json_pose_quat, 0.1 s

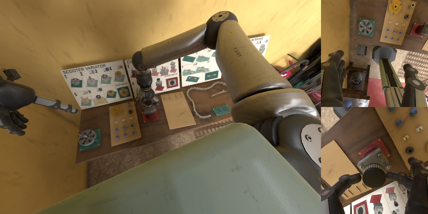R 517 -110 163, 1 0 -100, 59 81 0, 49, tips 0 -35 130, 23 79 144, 0 31 131, -23 80 145. L 415 250 421, 0 0 -100, 0 -100 0, 126, tips 0 76 145, 23 -74 147, 0 -74 147, -23 -74 147. Base. Head -23 57. Camera 120 -26 738, 50 -21 -84, -39 -92 0
{"right": {"position": [0.517, -0.110, 0.163], "rotation": [0.003, 0.309, 0.951, 0.000], "gripper": 0.049, "thumb": [0.000, -0.035, 0.130], "index": [0.023, 0.079, 0.144], "middle": [0.000, 0.031, 0.131], "ring": [-0.023, 0.080, 0.145]}, "left": {"position": [0.415, 0.250, 0.421], "rotation": [0.001, 1.000, 0.000, -0.002], "gripper": 0.126, "thumb": [0.000, 0.076, 0.145], "index": [0.023, -0.074, 0.147], "middle": [0.000, -0.074, 0.147], "ring": [-0.023, -0.074, 0.147]}, "base": [0.000, 0.000, 0.000], "head": [-0.399, 0.992]}

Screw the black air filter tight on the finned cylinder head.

{"right": {"position": [0.515, -0.109, 0.163], "rotation": [0.002, 0.085, 0.996, 0.000], "gripper": 0.048, "thumb": [0.000, -0.035, 0.129], "index": [0.023, 0.092, 0.137], "middle": [0.000, 0.032, 0.130], "ring": [-0.023, 0.093, 0.137]}, "left": {"rotation": [0.001, 1.000, 0.000, -0.003]}}
